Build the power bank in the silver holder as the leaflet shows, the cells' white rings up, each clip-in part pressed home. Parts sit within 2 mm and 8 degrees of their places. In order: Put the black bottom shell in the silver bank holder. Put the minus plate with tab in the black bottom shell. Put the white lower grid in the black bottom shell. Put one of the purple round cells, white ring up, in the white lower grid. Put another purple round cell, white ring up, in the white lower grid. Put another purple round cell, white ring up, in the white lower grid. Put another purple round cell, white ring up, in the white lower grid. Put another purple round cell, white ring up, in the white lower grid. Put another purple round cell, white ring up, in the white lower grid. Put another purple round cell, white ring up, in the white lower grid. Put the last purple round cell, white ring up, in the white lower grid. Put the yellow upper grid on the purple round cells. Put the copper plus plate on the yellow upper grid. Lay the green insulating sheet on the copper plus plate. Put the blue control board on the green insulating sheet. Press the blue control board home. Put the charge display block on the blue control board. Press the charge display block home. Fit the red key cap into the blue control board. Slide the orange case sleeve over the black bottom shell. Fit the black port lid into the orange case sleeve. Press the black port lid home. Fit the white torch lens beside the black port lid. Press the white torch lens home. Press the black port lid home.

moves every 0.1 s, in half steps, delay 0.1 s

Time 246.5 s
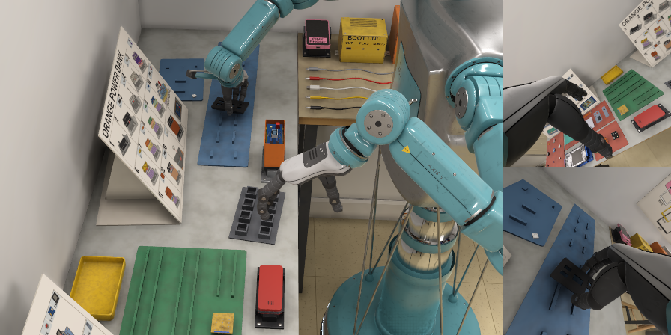C542 R491783624500600500530500595044t515516624i524575625m506575625e530706645 L522705452500600500600500505096t515512623i521394624m504394625e602693423

R517474467500462498500
R517474469500462498500
R517472469500462500500e497476505
R517474469500462500500e497476505
R517474467500462500500e496478503
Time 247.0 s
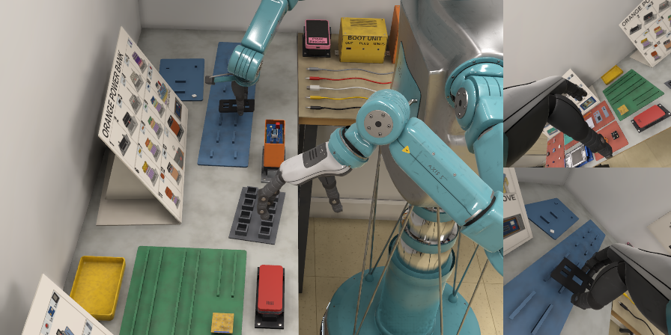C542 R496776615499600500496500600044t515516624i523575625m506575625e530700647 L522705452500600500600500505096t515512623i521394624m504394625e602693423

R517474469500464500500
R517472467500464498500
R517474469500462498500
R517474469500462500500
R517474469500462500500
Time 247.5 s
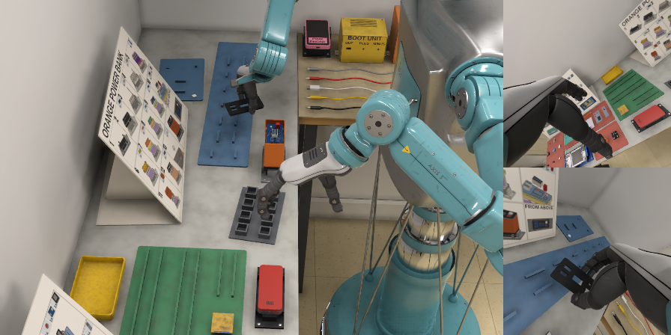C542 R500770608500600500465500594044t515516624i523575625m506575625e529697648 L522705452500600500600500505096t515512623i521394624m504394625e602693423

R517474467500462500500
R517474467500462500500e498476498
R517476469500464500500e497476496
R517482469500464498500e498480498
R517490469500462498500e498486498
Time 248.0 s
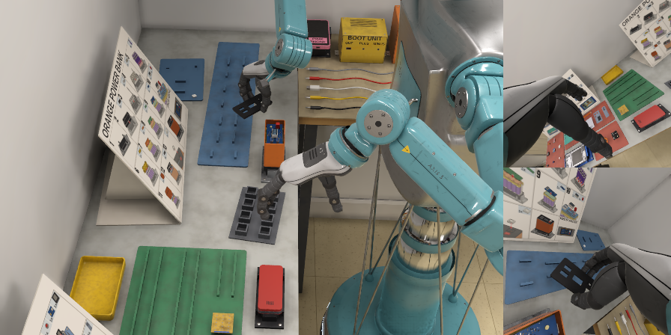C542 R505762599499600500432499574044t515516624i523575625m506575625e529690648 L522705452500600500600500505096t515512623i521394624m504394625e602693423

R517492467498462500500e498486500
R519496467498462500500
R517498469500462500500
R517500469500462500500
R517500467500462498500
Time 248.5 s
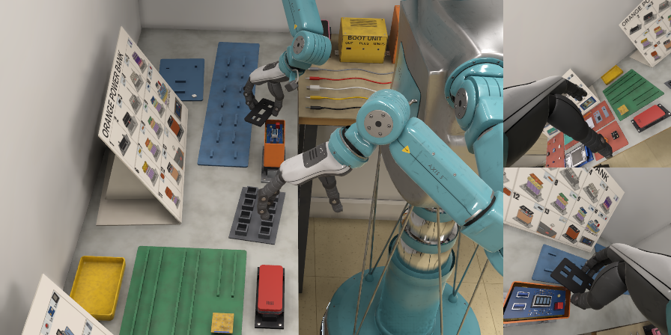C542 R510761590499600500411499545044t515516624i523575625m506575625e528688647 L522705452500600500600500505096t515512623i521394624m504394625e602693423

R517500467500462498500
R517500469500464500500
R518504471500466500500e497490496
R514506474498468500500
R511506480498476500500
